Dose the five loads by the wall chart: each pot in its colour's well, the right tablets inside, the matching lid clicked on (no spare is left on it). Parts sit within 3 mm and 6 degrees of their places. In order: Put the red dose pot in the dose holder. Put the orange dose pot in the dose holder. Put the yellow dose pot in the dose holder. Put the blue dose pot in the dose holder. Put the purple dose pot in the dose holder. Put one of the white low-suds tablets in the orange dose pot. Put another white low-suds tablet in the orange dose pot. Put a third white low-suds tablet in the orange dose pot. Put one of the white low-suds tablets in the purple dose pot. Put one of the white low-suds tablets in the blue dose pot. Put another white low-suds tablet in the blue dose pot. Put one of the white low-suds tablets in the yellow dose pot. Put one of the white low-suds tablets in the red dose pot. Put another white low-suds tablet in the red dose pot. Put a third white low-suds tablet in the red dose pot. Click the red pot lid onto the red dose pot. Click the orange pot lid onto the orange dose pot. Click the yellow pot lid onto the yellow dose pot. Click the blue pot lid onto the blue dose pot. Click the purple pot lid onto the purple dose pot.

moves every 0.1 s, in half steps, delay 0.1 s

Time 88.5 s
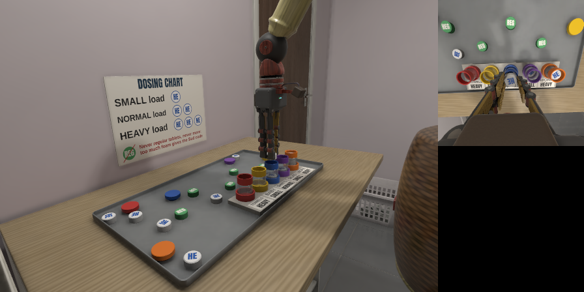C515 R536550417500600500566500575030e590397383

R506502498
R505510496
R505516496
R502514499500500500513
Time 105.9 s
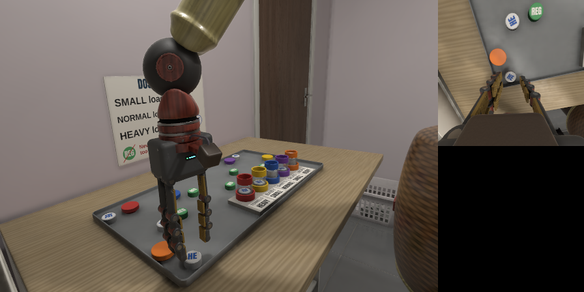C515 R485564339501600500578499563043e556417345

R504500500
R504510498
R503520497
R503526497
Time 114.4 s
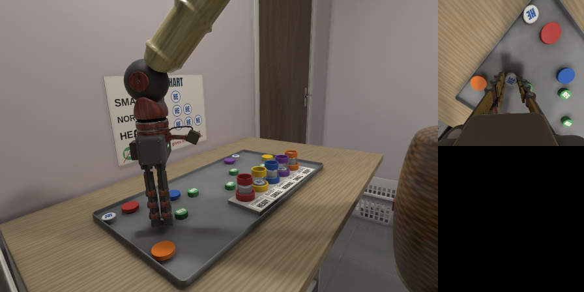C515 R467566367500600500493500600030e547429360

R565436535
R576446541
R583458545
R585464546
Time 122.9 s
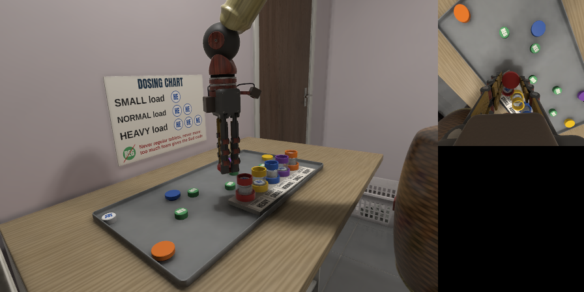C515 R505548392499600500468500595042e573404371

R552506504
R529508501
R513506501
hold
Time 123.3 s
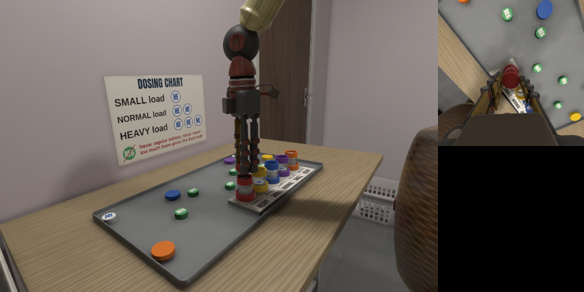C515 R514550392500600500468500595042e579401372

hold
hold
R504504498
R504512498
R504514498
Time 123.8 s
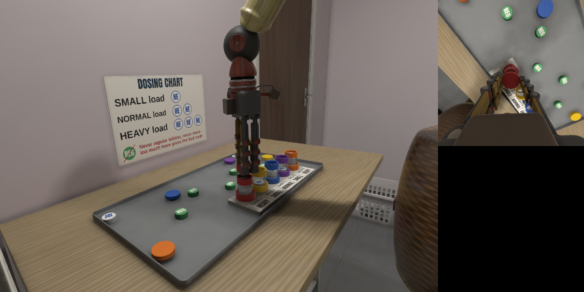C515 R514551393500600500468500595042e579401372

R503512501
R504512500
R504512500
R506510498
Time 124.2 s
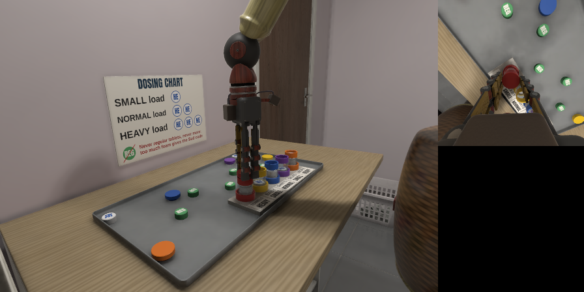C515 R515554393500600500468500595042e577403372

R506516498
R506518499
R506520499
hold
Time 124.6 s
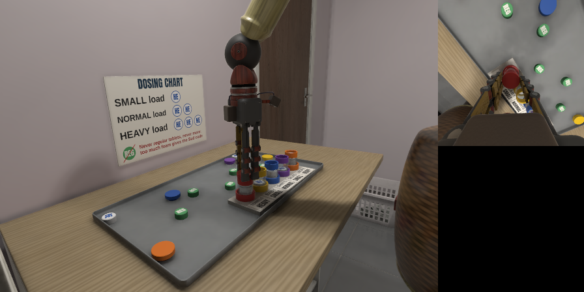C515 R514555392499600500468499595042e576403372

R508518499
hold
hold
R506504499
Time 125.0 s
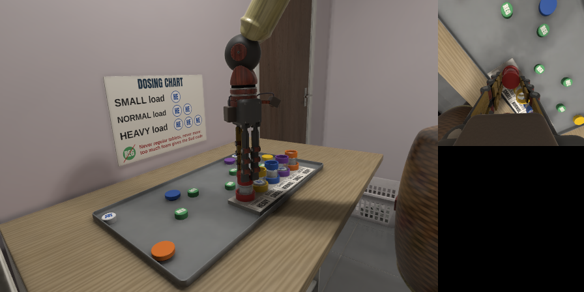C515 R514555393499600500468500595042e576404373

R504494498
R504488498
R504484500
R506484499
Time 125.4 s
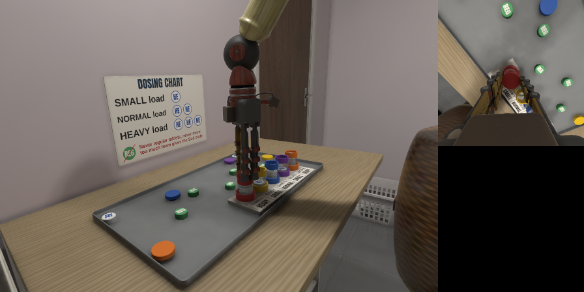C515 R514555392500600500468500595042e576403372

hold
hold
hold
R503502501
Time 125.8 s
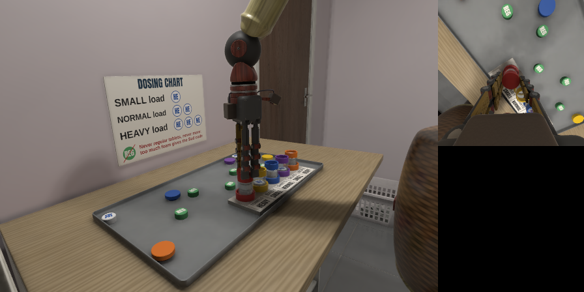C515 R514553392499600500468500595042e578402372

R503506501500500500514
R504504500
R504500498
hold
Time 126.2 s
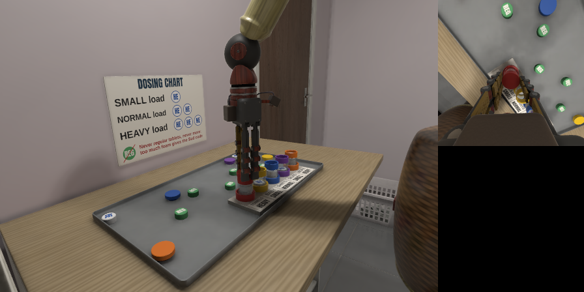C515 R514554393500600500468500595042e577403372

hold
hold
hold
hold
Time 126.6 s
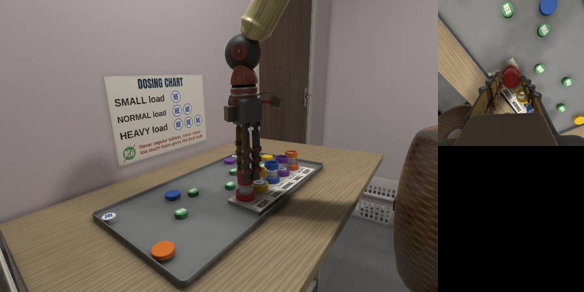C515 R515554392500600500468500595050e577403372

hold
hold
R503496501
hold
R501496502
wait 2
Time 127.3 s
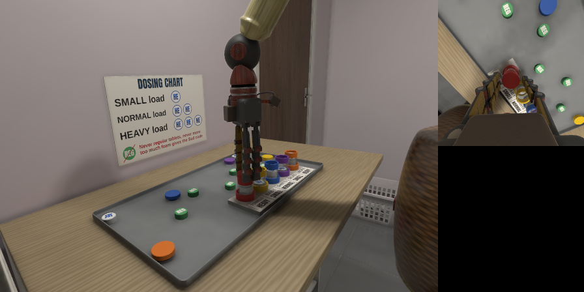C515 R514554393500600500468500595056e577403372

hold
R500478496500498500500
R493460490500496500500
R473456468500488500500
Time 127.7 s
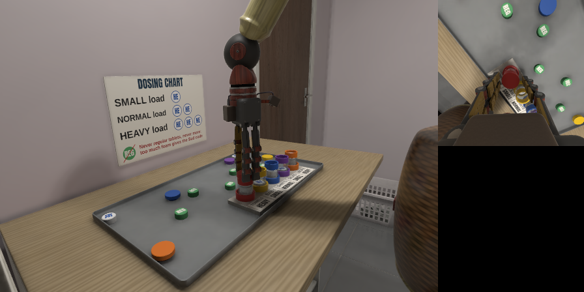C515 R514553392500600500468500595056e577402372

R454470444500480500500
R435490425500474500500
R428504418500470500500
R428514418500470500500
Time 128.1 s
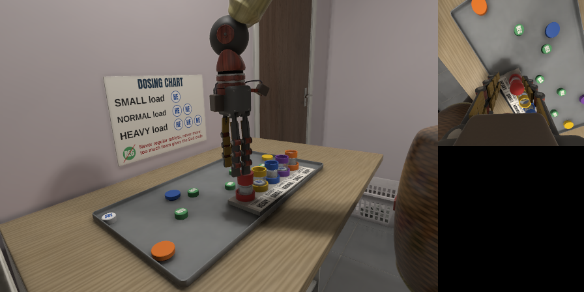C515 R505547382500600501456499590056e575402366

R428518420498470501500
R429524422498470501500
R431528421499470503500
R431532421499470503500
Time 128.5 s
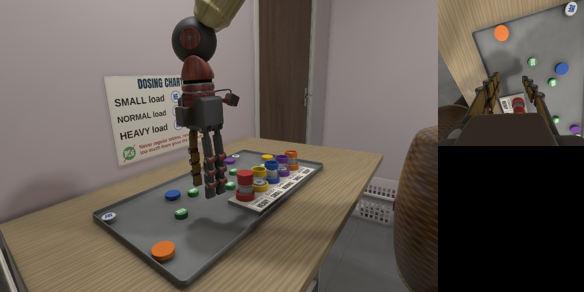C515 R489552366501600501438500578056e564409359

R435534424499472503500
R444534435498476501500
R456534449498480501500
R471526469499486503500
